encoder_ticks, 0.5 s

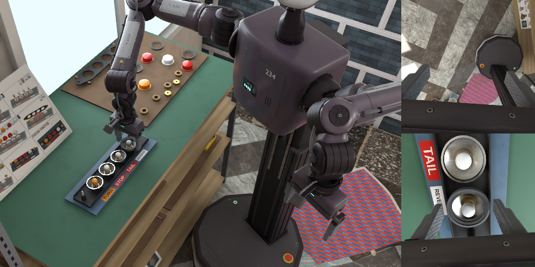R joints 93 64 -120 108 -64 -7 108, 409 -316 52, 0 0 -100, 41 -91 0, 72. L joints 13 139 2 119 -78 50 120, 340 382 409, 0 0 -100, 0 -100 0, 110. Torso joints 823. Base. Camera 889 632 1247, -44 -51 -74, -79 61 5
3111,2778,687,3275,1317,1973,3273,72,2201,3629,2075,3406,1162,2618,3414,110,823,0,0,2048

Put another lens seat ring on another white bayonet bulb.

3146,2821,703,3311,1269,1984,3270,72,2203,3629,2075,3407,1162,2618,3414,110,823,0,0,2048
